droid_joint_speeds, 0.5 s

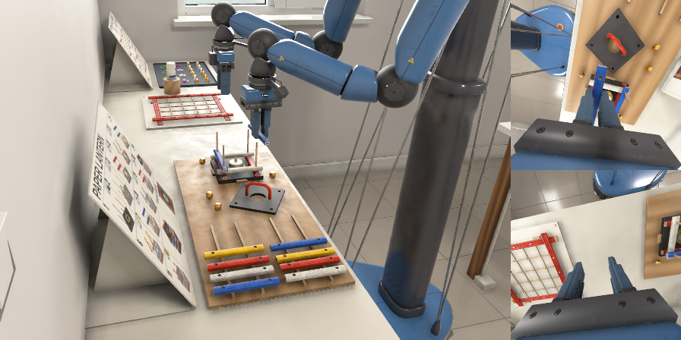R joints 19 7 104 0 -111 -19, 451 -343 169, 1 0 -100, 0 100 0, 45. L joints -34 9 98 0 -107 -51, 421 -11 153, 0 1 -100, 100 9 0, 15. Torso joints 805. Base. Camera 721 1027 611, -24 -85 -47, -97 25 3

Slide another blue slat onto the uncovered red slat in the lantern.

[0.00, 0.00, 0.00, 0.00, 0.00, 0.00, 0.52, -0.17, 0.15, -0.29, 0.00, 0.14, 0.03, 0.90, 0.000, 0.000, 0.000, 0.000]
